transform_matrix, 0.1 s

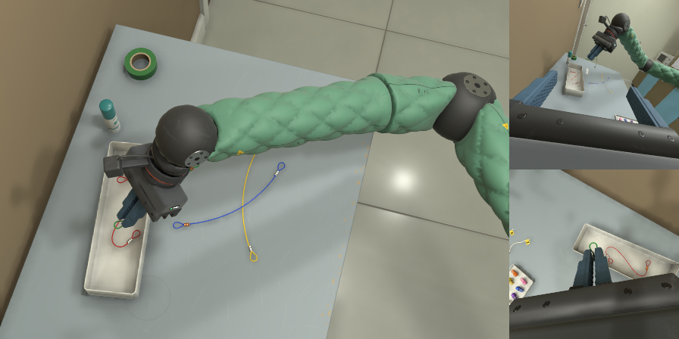R 889 -337 1030, 40 42 -81, 72 -69 -1, 5. L 893 10 1097, -1 -100 -7, -99 0 14, 110. Camera 600 14 2251, 9 -37 -93, -97 -26 1
right matrix: 0.567 0.722 0.397 0.889 0.584 -0.692 0.424 -0.337 0.581 -0.008 -0.814 1.030; gripper: 0.005
left matrix: 0.136 -0.991 -0.013 0.893 -0.073 0.003 -0.997 0.010 0.988 0.137 -0.072 1.097; gripper: 0.110

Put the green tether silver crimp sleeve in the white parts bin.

right matrix: 0.464 0.821 0.332 0.901 0.667 -0.570 0.479 -0.331 0.583 -0.001 -0.813 1.030; gripper: 0.000
left matrix: 0.135 -0.991 -0.013 0.893 -0.072 0.003 -0.997 0.010 0.988 0.136 -0.071 1.097
